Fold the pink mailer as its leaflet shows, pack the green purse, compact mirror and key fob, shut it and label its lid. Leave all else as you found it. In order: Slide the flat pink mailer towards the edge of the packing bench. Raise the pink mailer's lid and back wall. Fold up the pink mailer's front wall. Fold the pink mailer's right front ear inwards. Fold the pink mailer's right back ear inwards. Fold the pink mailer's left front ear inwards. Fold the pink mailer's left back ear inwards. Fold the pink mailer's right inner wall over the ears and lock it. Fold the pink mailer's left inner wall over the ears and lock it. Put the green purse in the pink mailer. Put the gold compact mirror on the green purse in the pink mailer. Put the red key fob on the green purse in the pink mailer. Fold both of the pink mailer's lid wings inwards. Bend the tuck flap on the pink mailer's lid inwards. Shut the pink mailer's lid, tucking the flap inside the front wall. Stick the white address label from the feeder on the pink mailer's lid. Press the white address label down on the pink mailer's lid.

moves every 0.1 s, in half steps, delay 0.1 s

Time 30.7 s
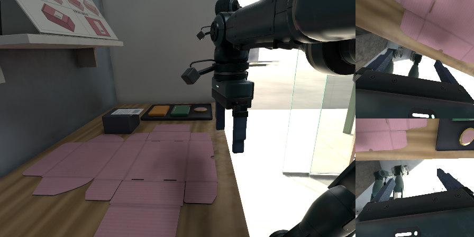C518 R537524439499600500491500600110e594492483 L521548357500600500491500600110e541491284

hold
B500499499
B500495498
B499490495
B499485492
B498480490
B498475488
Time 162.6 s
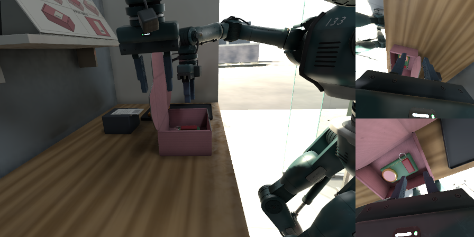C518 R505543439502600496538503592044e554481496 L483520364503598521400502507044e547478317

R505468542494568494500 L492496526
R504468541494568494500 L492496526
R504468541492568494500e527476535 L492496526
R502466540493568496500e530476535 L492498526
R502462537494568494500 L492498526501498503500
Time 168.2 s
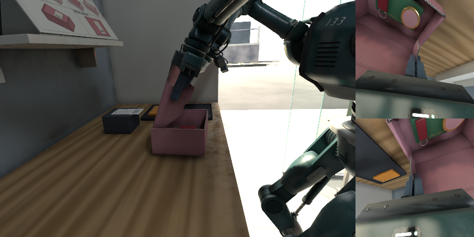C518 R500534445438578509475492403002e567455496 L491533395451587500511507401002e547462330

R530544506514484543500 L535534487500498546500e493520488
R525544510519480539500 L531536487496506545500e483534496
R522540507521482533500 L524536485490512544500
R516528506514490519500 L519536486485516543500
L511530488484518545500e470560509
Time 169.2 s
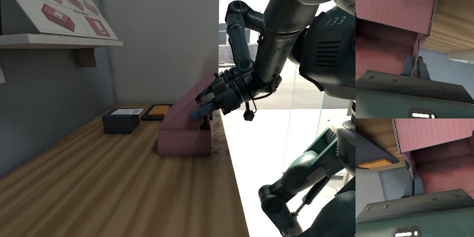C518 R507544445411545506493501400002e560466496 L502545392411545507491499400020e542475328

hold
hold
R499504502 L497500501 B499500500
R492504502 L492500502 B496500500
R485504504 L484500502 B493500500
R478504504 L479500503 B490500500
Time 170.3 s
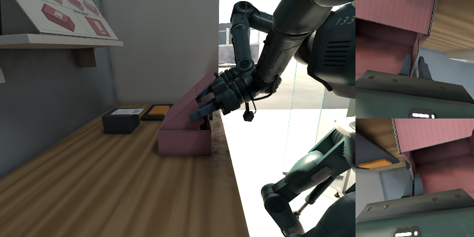C518 R507544445411545506493501400002e567467495 L502545391411545507492498400020e549476327

hold
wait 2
R499504502
hold
hold
R500500500500500500500 L533484498
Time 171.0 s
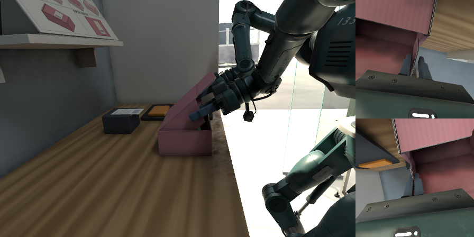C518 R507544445411545506493501400002e567467495 L502545391411545507492498400020e549476327

L562470494
L559470491e511480491
L538480487e511482491
L517486463e522496457
L502490436e539520410
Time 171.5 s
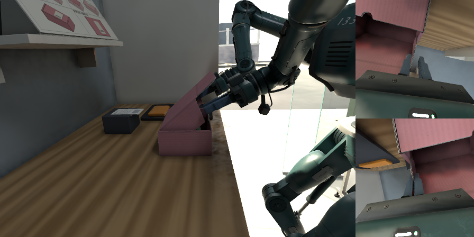C518 R508543445411545507493501400002e567467495 L513540390411545507492499400020e551472325

L485490411e567554362
L468492404499500497540e587574356
L436504426496500481540e569554409
L409518463495500461540e522508478
L395528495496500449540e477474530
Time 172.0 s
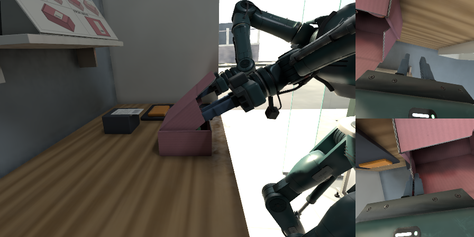C518 R508543445411545507493501400002e567467495 L507538369414550506492498400032e567484297

L395528509497500447540e453466560
L399526514497498447540e441474576
L405524516497498450540e439486587
L419522523497500455532
L433522532498500460500
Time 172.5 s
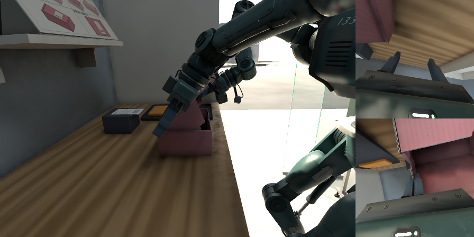C518 R508543445411545507493502400002e567467495 L477546370448586503493499400082e553479317

L445522543497500464500
L471522572497502476500
L499522603
L516522617498500499500
L518522616
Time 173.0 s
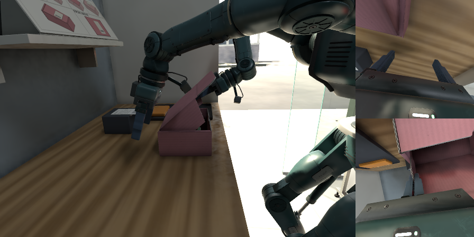C518 R508543445411545507493502400002e567467495 L468551385468595503492500400100e544484337

L518522616
L518522616
L522526614
L527530607
L522524571
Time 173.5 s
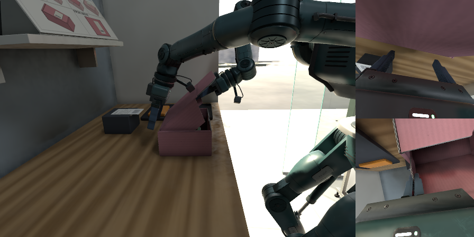C518 R508543445411545507493502400002e567467495 L473557416468595502492500400100e541489361

L514516526
hold
L501504498
hold
hold
R499502502500500500518
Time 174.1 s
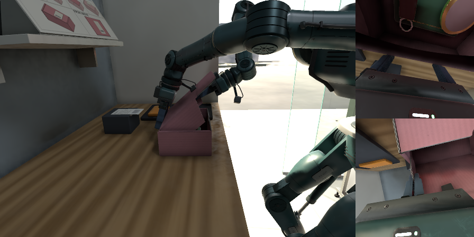C518 R508543445411545507493502400002e567467495 L476561425468595502492500400100e542492367

hold
R498500499
hold
R504498498
R530484498e507506522
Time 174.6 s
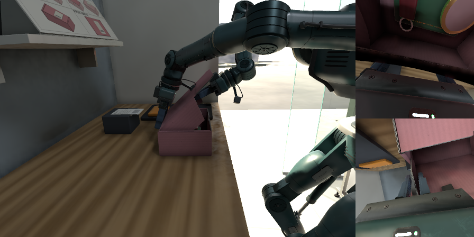C518 R507544445411545507493502400020e567467495 L476560425468595502492500400100e542492367

R558470496e513498531
R559470499e514488519
R540478505498500499508e517484518
R516488537482494483500e557486577
R504494570466488468509e609490636
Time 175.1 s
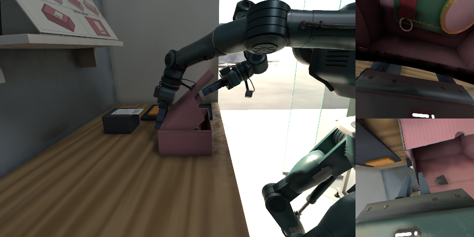C518 R518538445411546506494501400023e570465500 L476560425468595502492500400100e542492367

R501492573456484458500e631512646
R503488550454484457503e614528613
R498482528457484464500e584516566
R497482515464486468500e553506533
R498484511468490472500e533512522
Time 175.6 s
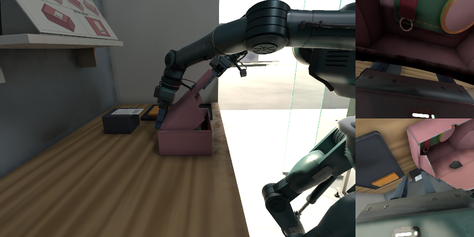C518 R519535460432569475501467406035e596468529 L476560425468595502492500400100e542492367

R499484509470490473503e521534526
R501484510467488470500e513560531
R502484511465486467500e504576529
R504482505459488465500e495570518
R506482492452492460500e488548507
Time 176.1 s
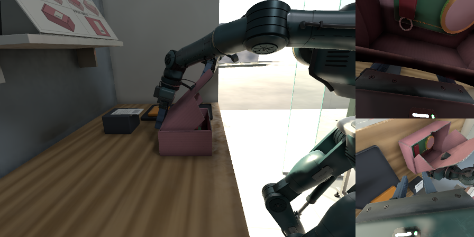C518 R518531463456573448497441419038e602479536 L476560425468595502492500400100e542491367

R506484477446496459500
R504484469444500458500
R504486469444502458500
R503484471444502458500
R503484471444502458500
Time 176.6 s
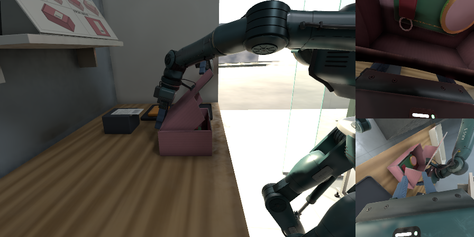C518 R519526458482552416471416454038e597490537 L476560425468595502492500400100e542492367

R502484472444502458500
R501482474444502458500
R500482476444502458500
R500486483457502467500
R498494492480502484500
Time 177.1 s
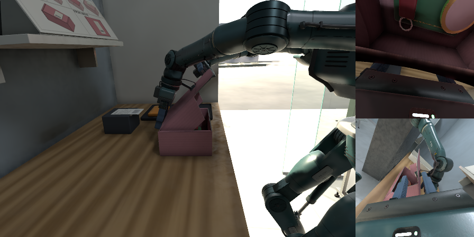C518 R520522451493509401438422498038e592502534 L476560425468595502492500400100e542492367

hold
hold
R500500500500500500500
hold
R499500490
R497498469499500497500
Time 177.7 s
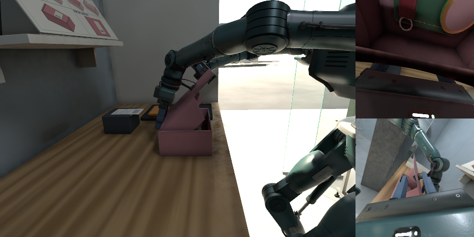C518 R519521450492500400432427505038e591505534 L476560425468595502492500400100e542492367

R492496454499500494500
R493494449
R495496461499502497500e483492489
Re493494496
hold
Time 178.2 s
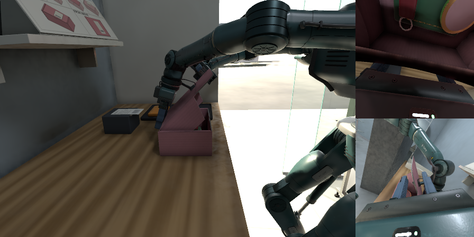C518 R518520439492500400430429506038e587505531 L476560425468595502492500400100e542491367

R499502502
R498498499500500500462
hold
R500500500
hold
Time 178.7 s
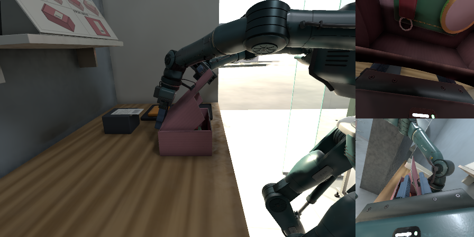C518 R518520439491500400430429506020e587504531 L476560425468595502492500400100e542491367

hold
hold
hold
hold
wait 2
R506508502503500524500
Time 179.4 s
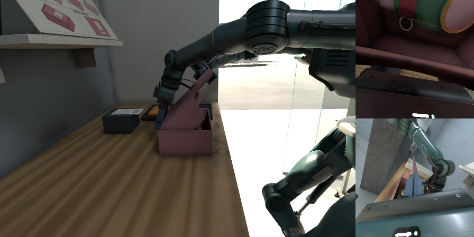C518 R518520439492500400430429506002e587504531 L476560425468595502492500400100e542491368

R513518499505500549500
R514524500506500562500
R512524501506500562500
R507524500506500562500
R504524501505500564500
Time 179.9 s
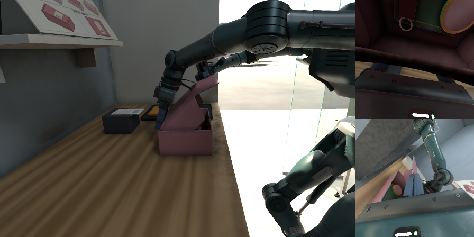C518 R521525439492500400467406503002e589510532 L476561425468595502492500400100e542492368

R501524498505500564500e504524498
R498524499506502562500e504522498
R496524499506502562500e501522496
R493524500506502562500
R490524501506502562500
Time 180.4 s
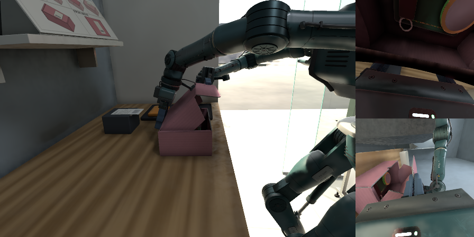C518 R521531439492500400522403499002e590516531 L476561425468595502492500400100e542492367

R488522499506502562500
R486522500506502562500
R484520502506500562500
R482518502506500562500
R483516500505502557500
